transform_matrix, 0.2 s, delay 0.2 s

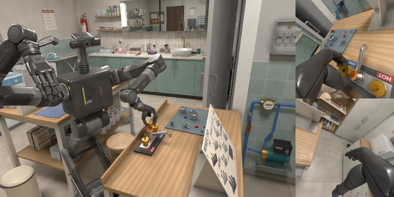R 369 -343 464, 0 0 -100, 100 0 0, 96, tips 15 -12 123, 21 106 124, 4 106 125, -13 107 122, -28 104 102. L 398 142 135, 1 5 -100, -29 -96 -5, 28, tips 15 -26 124, 24 -69 125, 6 -69 125, -10 -43 56, -22 -42 51. Base. Camera 1116 -592 703, -65 66 -37, 72 69 -4
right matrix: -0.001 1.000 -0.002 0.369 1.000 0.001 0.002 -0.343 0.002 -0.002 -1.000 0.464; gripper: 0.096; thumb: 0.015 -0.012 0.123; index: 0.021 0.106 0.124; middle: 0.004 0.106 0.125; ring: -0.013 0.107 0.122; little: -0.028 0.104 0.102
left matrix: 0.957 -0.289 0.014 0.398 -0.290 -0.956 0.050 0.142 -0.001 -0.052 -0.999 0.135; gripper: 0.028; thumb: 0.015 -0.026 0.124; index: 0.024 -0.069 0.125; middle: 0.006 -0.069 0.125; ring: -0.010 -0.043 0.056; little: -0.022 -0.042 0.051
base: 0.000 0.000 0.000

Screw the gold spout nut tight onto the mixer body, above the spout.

left matrix: 0.957 -0.290 0.014 0.397 -0.290 -0.956 0.050 0.144 -0.001 -0.051 -0.999 0.135; gripper: 0.013; thumb: 0.016 -0.045 0.118; index: 0.023 -0.060 0.123; middle: 0.006 -0.059 0.122; little: -0.021 -0.041 0.051
